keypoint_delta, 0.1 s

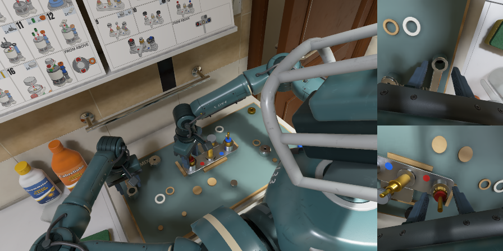R -62 748 559, 0 100 0, -48 1 -88, 50. L -267 757 465, 0 100 0, -89 0 -45, 50. Base. Camera 1661, -7 72 69, 100 9 0

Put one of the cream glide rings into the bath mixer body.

R501469501494500502505500497 L500500500 B500500500
